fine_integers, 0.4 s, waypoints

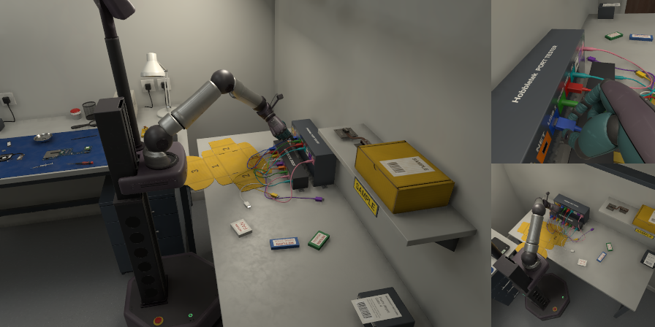R 676 187 974, 65 -4 -76, -5 -100 1, 2, tips 15 35 123, 16 60 125, 7 45 63, -10 43 56, -22 42 50. Base. Camera 205 -1341 1819, 13 84 -53, 98 -17 -4
67604,18681,97376,29215,-665,10718,246,1500,3510,12317,1554,6024,12514,683,4487,6253,-971,4336,5565,-2160,4216,5049,0,0,0

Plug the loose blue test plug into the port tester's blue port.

68376,18663,97884,30363,-611,6475,0,2296,6527,10905,2243,2753,10810,678,4489,6244,-982,4345,5554,-2121,4223,5036,1,0,1
